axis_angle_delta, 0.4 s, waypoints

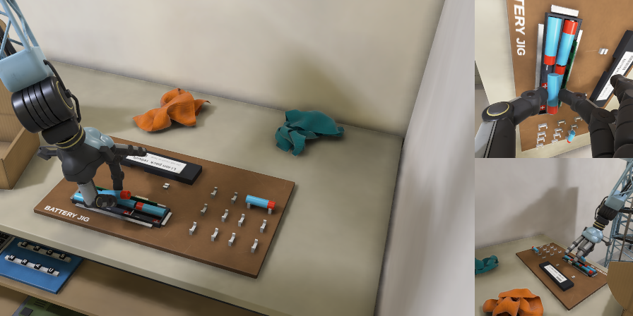R 522 -82 77, 30 -25 -92, 95 -1 31, 13, tips 0 -21 175, 30 96 176, 0 16 178, -30 108 170. Camera -275 -498 839, 78 14 -61, 21 -98 4

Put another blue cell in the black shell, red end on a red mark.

position: 0.0 -0.1 -0.9; rotation: 0.67 -0.21 -0.71 1.7; gripper: 0.0; thumb: 0.0 0.8 -0.3; index: 0.0 0.0 0.0; middle: 0.0 -1.3 -0.5; ring: 0.0 0.0 0.0
